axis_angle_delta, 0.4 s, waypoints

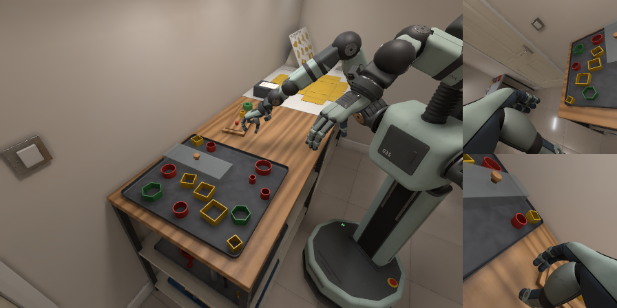R 497 -431 953, 0 0 -100, 69 -72 0, 38, tips 12 14 105, 20 64 105, 5 65 105, -8 34 56. L 519 40 1224, 0 0 -100, -100 0 0, 81, tips 13 10 103, 18 -89 104, 3 -89 105, -11 -90 102. Base. Camera 894 395 1547, -27 -73 -63, -94 35 0

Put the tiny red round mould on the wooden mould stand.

right position: 5.4 13.9 -0.1; rotation: -0.02 -0.03 1.00 10.2; gripper: 3.8; thumb: 0.0 0.0 0.0; index: 0.0 0.0 0.0; middle: 0.0 0.0 0.0; ring: 0.0 0.0 0.0
left position: 0.0 0.0 0.0
base: 0.0 0.0 0.0
